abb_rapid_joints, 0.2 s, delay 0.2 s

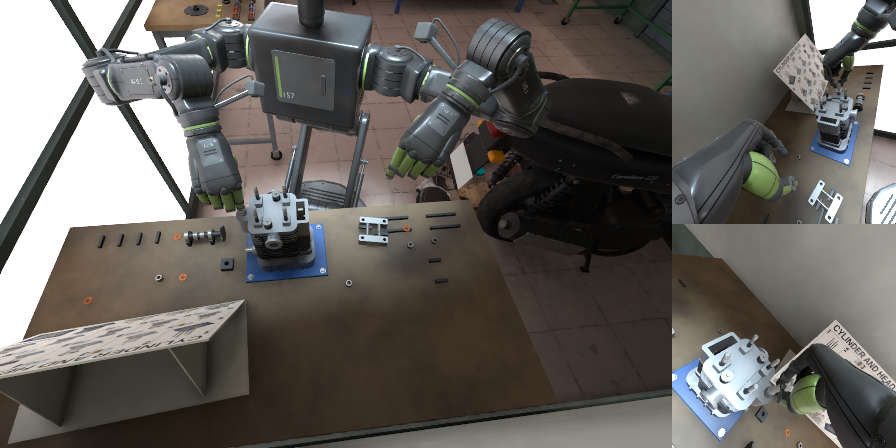R joints 99 25 -72 95 78 -81 35, 509 -9 1016, 1 -1 -100, 82 58 0, 0, tips 12 37 125, 18 54 126, 6 45 70, -10 42 62, -21 40 56. L joints 96 71 -52 109 105 -91 29, 404 273 1090, -8 -24 -97, -94 34 -1, 17, tips 15 -24 125, 15 -69 125, 6 -43 75, -10 -40 66, -21 -39 60. Torso joints 297. Base. Camera 822 247 1498, -54 -10 -83, -24 97 3
T_ROB_R: MoveAbsJ [98.5,25.2,-71.9,95.3,77.8,-80.6,35.3], vmax, fine, tool0;
T_ROB_R: g_MoveTo 0.0;
T_ROB_R: Set_thumb [11.7,37.3,124.9];
T_ROB_R: Set_index [18.0,54.4,125.8];
T_ROB_R: Set_middle [6.5,45.0,69.6];
T_ROB_R: Set_ring [-9.7,42.0,61.6];
T_ROB_R: Set_little [-21.1,40.3,56.2];
T_ROB_L: MoveAbsJ [96.2,70.6,-51.9,108.8,104.7,-90.5,29.3], vmax, fine, tool0;
T_ROB_L: g_MoveTo 17.1;
T_ROB_L: Set_thumb [14.8,-24.2,124.8];
T_ROB_L: Set_index [15.0,-69.3,125.0];
T_ROB_L: Set_middle [6.2,-43.4,74.6];
T_ROB_L: Set_ring [-9.9,-40.4,66.0];
T_ROB_L: Set_little [-21.3,-38.9,59.5];
Set_torso [297.4];
Set_base [0.0,0.0,0.0];

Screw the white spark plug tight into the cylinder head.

T_ROB_R: MoveAbsJ [98.6,25.1,-71.9,95.4,77.8,-80.6,35.5], vmax, fine, tool0;
T_ROB_R: g_MoveTo 3.8;
T_ROB_R: Set_thumb [15.3,31.4,124.8];
T_ROB_R: Set_index [15.0,60.5,125.9];
T_ROB_R: Set_middle [6.5,44.9,68.7];
T_ROB_R: Set_little [-21.4,40.4,55.4];
T_ROB_L: g_MoveTo 17.2;
T_ROB_L: Set_thumb [14.4,-24.7,124.0];
T_ROB_L: Set_index [14.8,-69.5,125.0];
T_ROB_L: Set_middle [6.1,-43.4,74.7];
T_ROB_L: Set_ring [-10.0,-40.4,65.9];
T_ROB_L: Set_little [-21.5,-39.3,59.3];
